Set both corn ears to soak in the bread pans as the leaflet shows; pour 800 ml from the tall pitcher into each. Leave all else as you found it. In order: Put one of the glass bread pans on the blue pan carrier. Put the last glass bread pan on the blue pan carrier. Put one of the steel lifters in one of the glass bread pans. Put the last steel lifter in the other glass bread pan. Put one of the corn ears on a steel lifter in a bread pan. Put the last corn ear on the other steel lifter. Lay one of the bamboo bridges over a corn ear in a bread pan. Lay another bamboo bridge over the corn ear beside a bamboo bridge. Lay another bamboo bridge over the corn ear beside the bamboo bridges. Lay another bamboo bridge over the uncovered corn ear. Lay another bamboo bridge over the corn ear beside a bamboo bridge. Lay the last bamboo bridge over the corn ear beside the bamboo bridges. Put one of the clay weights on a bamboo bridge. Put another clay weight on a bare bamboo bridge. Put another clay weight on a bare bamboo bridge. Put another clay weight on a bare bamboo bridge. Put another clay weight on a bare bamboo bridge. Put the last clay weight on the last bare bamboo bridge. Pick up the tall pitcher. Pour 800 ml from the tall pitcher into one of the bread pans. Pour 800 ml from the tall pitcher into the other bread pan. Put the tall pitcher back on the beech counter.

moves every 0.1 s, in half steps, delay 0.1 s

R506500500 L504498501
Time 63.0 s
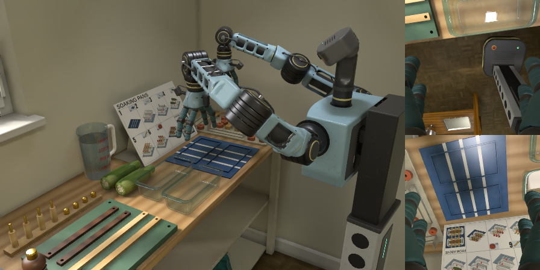C524 R520624637500600500434500425112t519434631i519566631m481566631r481434631e589599620 L493627541500600500566500575112t519566631i519434631m481434631r481566631e527588475

R506496500e497498499 L504494501
R506486498e500488500 L504484499e499486503
R506472498e501472502 L502470499e499472503
R506456498e496462493 L504454499e499456503
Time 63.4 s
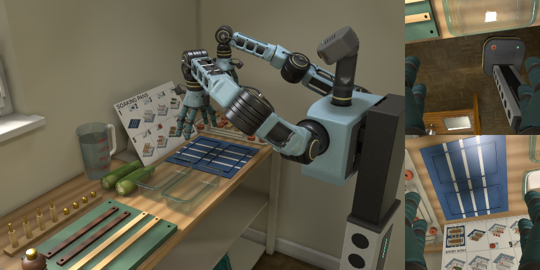C524 R520623637500600500434500425112t519434631i519566631m481566631r481434631e589598620 L493625541500600500566500575112t519566631i519434631m481434631r481566631e527587475

R506442500e491454484 L504440501e499444504
R506432500e490450480 L504432501e502438506
R506434500e493446485 L504432501e500438506
R506436498e496444493 L504434499e499438504
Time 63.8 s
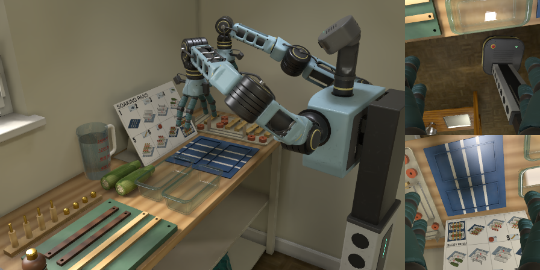C524 R520613637500600500434500425112t519434631i519566631m481566631r481434631e588591618 L493615541500600500566500575112t519566631i519434631m481434631r481566631e527579475

R504442501e499444498 L504440499e499440503
R504442501e500444500 L503440501e499440503
R504442501e500444500 L504442501e499442503
R506440500e500442500 L504440501e499440503
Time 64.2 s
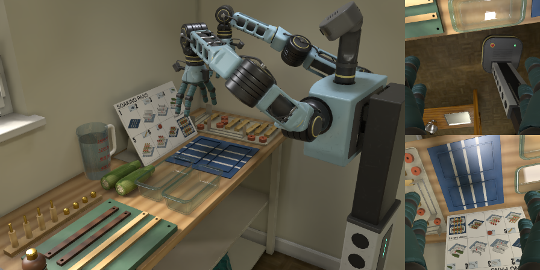C524 R520603637500600500434500425112t519434631i519566631m481566631r481434631e587581617 L493605541500600500566500575112t519566631i519434631m481434631r481566631e527569475

R506440498e500442500 L504440499e499442503
R506442498e501442502 L504440499e499442503
R506448500e503442510 L504446501e498444501
R504460501e509444522 L504458501e498450501
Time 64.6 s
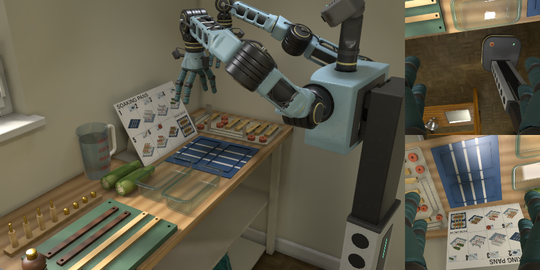C524 R520593637500600500434500425112t519434631i519566631m481566631r481434631e587571617 L493595541500600500566500575112t519566631i519434631m481434631r481566631e527559475

R506476500 L504474501
L503488501
hold
R506498498
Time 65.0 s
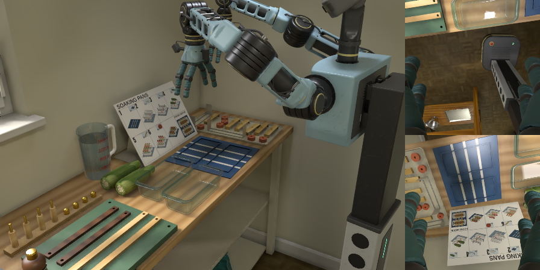C524 R520589637500600500434500425112t519434631i519566631m481566631r481434631e589563620 L493591542500600500566500575112t519566631i519434631m481434631r481566631e527552474

hold
hold
hold
E497502
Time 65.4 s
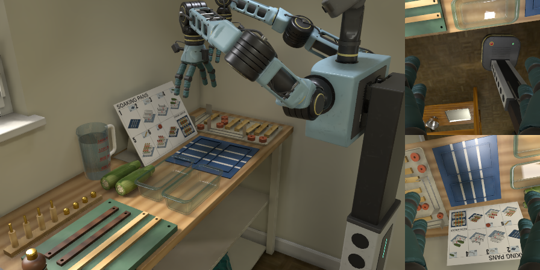C524 R520589637500600500434500425112t519434631i519566631m481566631r481434631e588564620 L492591541500600500566500575112t519566631i519434631m481434631r481566631e527552475

E482513
E465526
E457532
E467524
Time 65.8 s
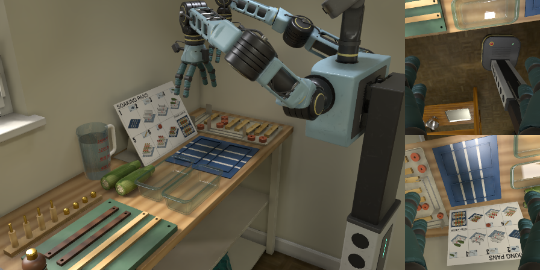C524 R520589637500600500434500425112t519434631i519566631m481566631r481434631e588564620 L493591542500600500566500575112t519566631i519434631m481434631r481566631e527552475

hold
hold
hold
hold
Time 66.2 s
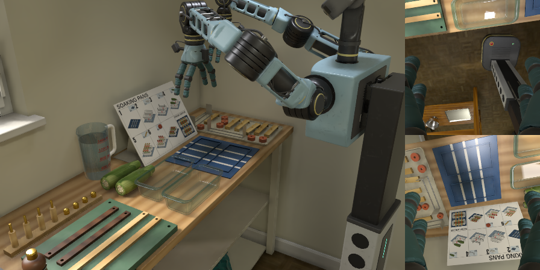C524 R520589637500600500434500425112t519434631i519566631m481566631r481434631e588564620 L493591541500600500566500575112t519566631i519434631m481434631r481566631e527552475

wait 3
Rt500495498i500505498m500505498r500495498
Rt500485493i500515493m500515493r500485493
Rt500477486i500523486m500523486r500477486
Rt500478484i500524484m500524484r500476484
Rt500485488
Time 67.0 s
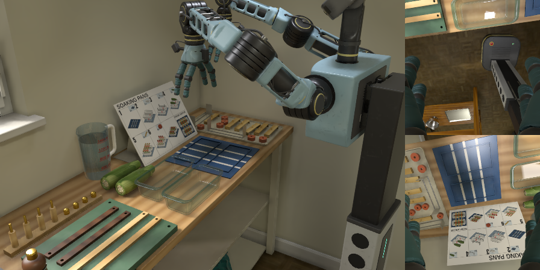C524 R520589637500600500434500425112t519420625i519578626m481578626r481422626e588564620 L493591541500600500566500575112t519566631i519434631m481434631r481566631e527552475

Rt500493494i500509492m500509492r500491492
hold
hold
B501501501
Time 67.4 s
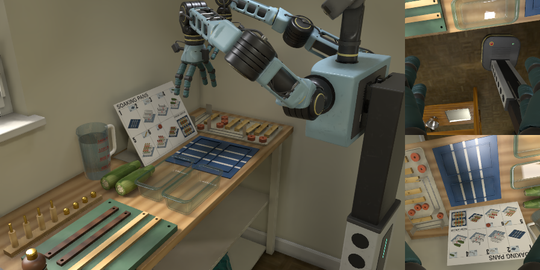C524 R520589637500600500434500425112t519406613i519594613m481594613r481406613e588564620 L493591541500600500566500575112t519566631i519434631m481434631r481566631e527552475

B507505508
B517512522
B528521537
B537529548
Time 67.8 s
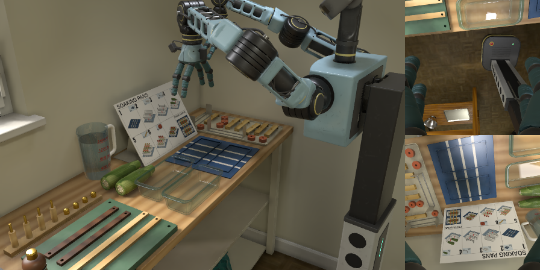C524 R512588634499600500438499422112t519406613i519595613m481595613r481405613e582564619 L489590537499600500562500578112t519566631i519434631m481434631r481566631e524552472

B542533554
L491504493 B542533555
B538530550
B530524540
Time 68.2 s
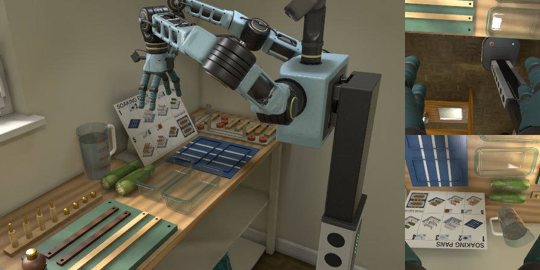C524 R472590615501600500451500413112t519406613i519595613m481595613r481405613e548564612 L465592515501600500549500587112t519566631i519434631m481434631r481566631e515552459

B520516527
B509507513
hold
hold
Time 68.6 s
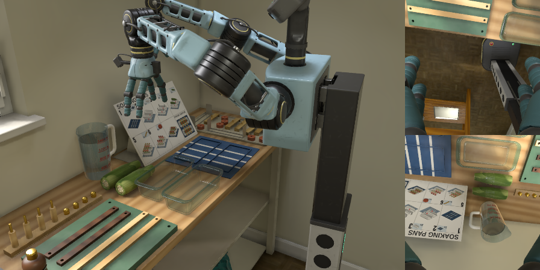C524 R458588604501600500458501409112t519406613i519595613m481595613r481405613e531563607 L459591504500600500542500591112t519566631i519434631m481434631r481566631e511552449

hold
hold
hold
hold
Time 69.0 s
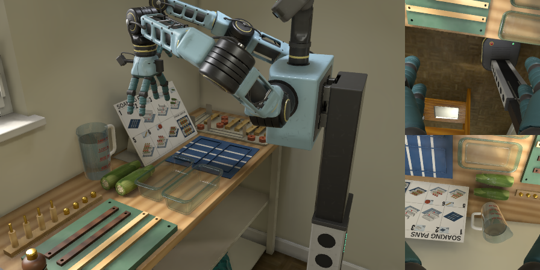C524 R460589605500600500457500410112t519406613i519595613m481595613r481405613e531564606 L460591505500600500543500590112t519566631i519434631m481434631r481566631e511552450

hold
hold
hold
hold
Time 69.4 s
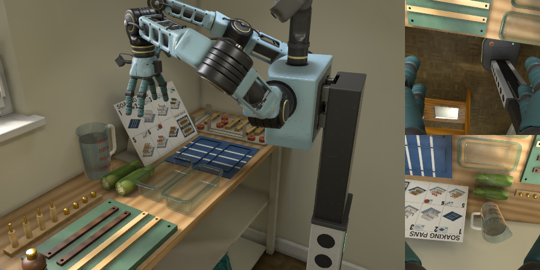C524 R460589605500600500457500410112t519406613i519595613m481595613r481405613e531564606 L460591505500600500543500590112t519566631i519434631m481434631r481566631e511552450

hold
hold
E499501
E484505
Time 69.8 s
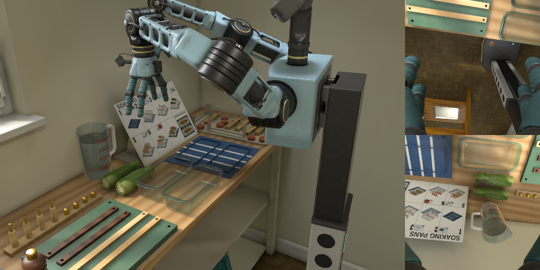C524 R460589605500600500457500410112t519406613i519595613m481595613r481405613e531564606 L460591505500600500543500590112t519566631i519434631m481434631r481566631e511552450

E456514
E427522
E410527
E415526
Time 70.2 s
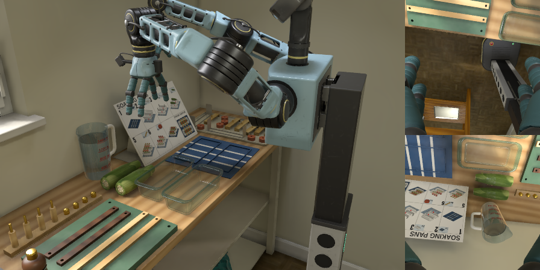C524 R460589605500600500457500410112t519406613i519595613m481595613r481405613e531564606 L460591505500600500543500590112t519566631i519434631m481434631r481566631e511552450

E441518
hold
hold
hold
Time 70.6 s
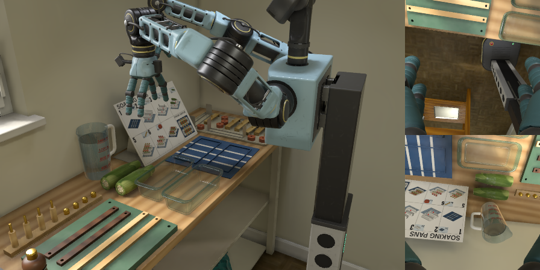C524 R460589605500600500457500410112t519406613i519595613m481595613r481405613e531564606 L460591505500600500543500590112t519566631i519434631m481434631r481566631e511552450

hold
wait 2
R512518493500492500500i500499500m500499500r500501500
R519540482500480500500t500503503i500495504m500495504r500505504
R529566469500468500500i500497502m500497502r500503502
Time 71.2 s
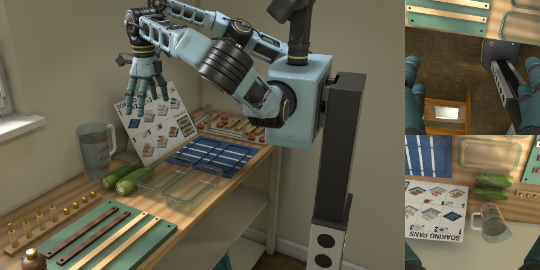C524 R460589604500600500458500409112t519406613i519594613m481594613r481406613e531563608 L460591505500600500543500590112t519566631i519434631m481434631r481566631e511552450

R538584460498460501500t500505504i500493506m500493506r500507506
R540596454498454501500t500503502i500498502m500498502r500502502
R540600451497452500500t500503502i500492506m500492506r500508506
R539602449497450500500i500498501m500498501r500502501
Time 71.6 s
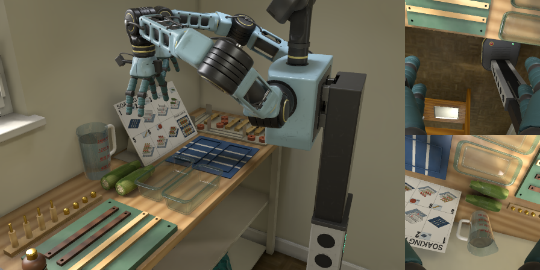C524 R464602599500600501478501402112t519411617i519589618m481589618r481411618e536562624 L460591505500600500543500590112t519566631i519434631m481434631r481566631e511552450

R539602449497450500500t500502502i500496503m500496503r500504503
R537602450498452501500t500511507i500484509m500484509r500516509
R539600452500452500500t500502501i500498500m500498500r500502500
R539600452500452500500t500500499
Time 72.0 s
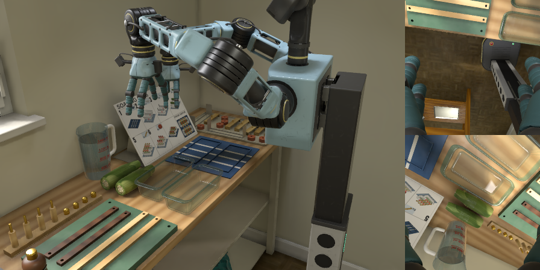C524 R470620590500600500507500400112t519415620i519583622m481583622r481417622e536566630 L460591505500600500543500590112t519566631i519434631m481434631r481566631e511552450

R537602450499452498500t500501499i500503497m500503497r500497497
R537600450497452500500t500504501
R537600450497452500500t500504502i500497502m500497502r500503502
R537600450498450501500i500496502m500496502r500504502
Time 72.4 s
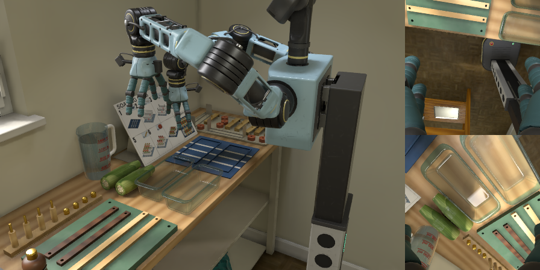C524 R476637581500600500534500406112t519418621i519581621m481581621r481419621e534573631 L460591505500600500543500590112t519566631i519434631m481434631r481566631e511552450

R537602450500450500500t500508505i500486507m500486507r500514507
R537602450500452500500t500503502i500494503m500494503r500506503
R537602450500452500500t500511505i500483507m500483507r500517507
R537600450498452501500t500502501i500500501m500500501r500500501
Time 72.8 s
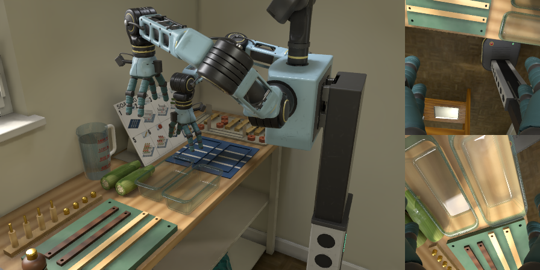C524 R482655573500600501560500420112t519424625i519573626m481573626r481427626e531580628 L460591505500600500543500590112t519566631i519434631m481434631r481566631e511552450

R537596453498454501500t500509504i500489505m500489505r500511505
R532582460498460501500t500498500i500507498m500507498r500493498
R527566469498468501500
R516540482498480501500
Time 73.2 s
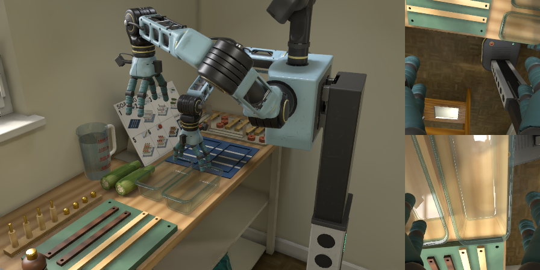C524 R487671565500600500579500439112t519430628i519566630m481566630r481434630e528588624 L460591505500600500543500590112t519566631i519434631m481434631r481566631e511552450

hold
hold
hold
R504500502500500500500
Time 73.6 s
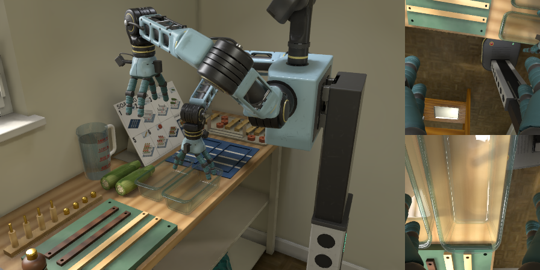C524 R489676562500600500584500446112t519427627i519574627m481574627r481426627e527591622 L460591505500600500543500590112t519566631i519434631m481434631r481566631e511552450

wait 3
R506498501
hold
R504498502
hold
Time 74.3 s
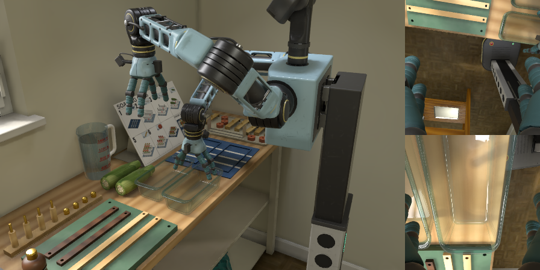C524 R489676562500600500584500446112t519427627i519574627m481574627r481426627e527591622 L460591505500600500543500590112t519566631i519434631m481434631r481566631e511552450

hold
R504516505
R502534506
R503546508
R502546506
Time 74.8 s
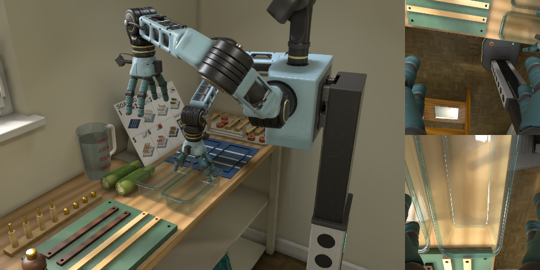C524 R489680563500600500584500446112t519427627i519574627m481574627r481426627e527592622 L460591505500600500543500590112t519566631i519434631m481434631r481566631e511552450

R504540505
R504534502
R503528500
R503526500
